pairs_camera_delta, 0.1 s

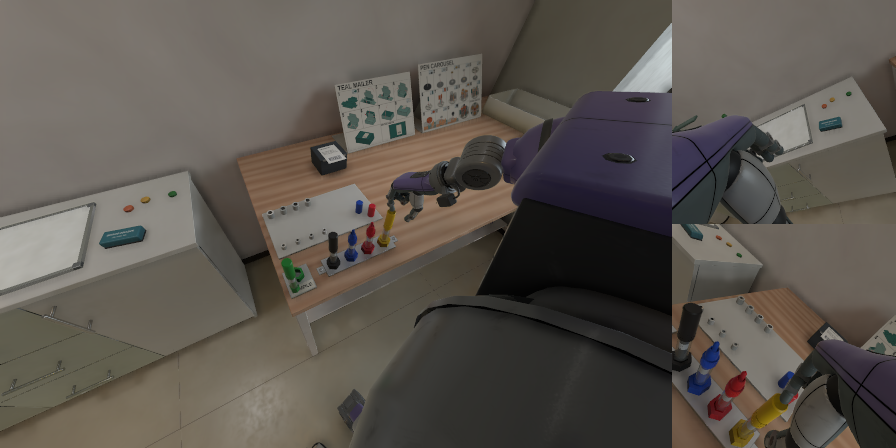R 164 -30 573, 0 64 77, -67 -57 47, 19, tips 15 23 124, 15 71 126, 7 43 73, -10 40 65. L -469 72 114, 0 64 77, 71 54 -45, 96, tips 15 12 123, 21 -106 124, 4 -106 125, -13 -107 122. Base. Head -45 50. Camera 579, 0 -64 -77

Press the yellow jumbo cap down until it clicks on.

R: position x=+0 y=+4 z=+5 rotation rx=-0.4 ry=+0.0 rz=-0.1 grip=+1 thumb thumb_x=+0 thumb_y=+0 thumb_z=+0 index index_x=+0 index_y=+0 index_z=+0 middle middle_x=-1 middle_y=+0 middle_z=+1 ring ring_x=+0 ring_y=+0 ring_z=+0 | L: position x=+0 y=+0 z=+0 | base forward=+0 left=+0 turn_left=+0.0
